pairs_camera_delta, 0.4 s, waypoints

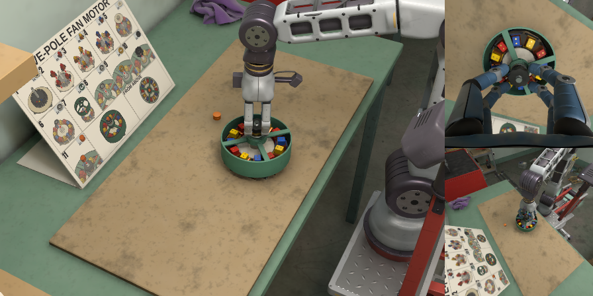R 76 -56 1328, 1 72 70, -4 70 -72, 32, tips 19 -24 146, 18 24 146, -18 24 146, -18 -24 146. Base. Camera 1005, -1 -72 -70

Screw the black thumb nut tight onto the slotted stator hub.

position x=+0 y=+0 z=+0 rotation rx=-0.2 ry=-0.5 rz=-0.5 grip=-6 thumb thumb_x=+0 thumb_y=+5 thumb_z=+0 index index_x=+0 index_y=-4 index_z=+0 middle middle_x=+0 middle_y=-5 middle_z=+0 ring ring_x=+0 ring_y=+5 ring_z=+0 | base forward=+0 left=+0 turn_left=+0.0
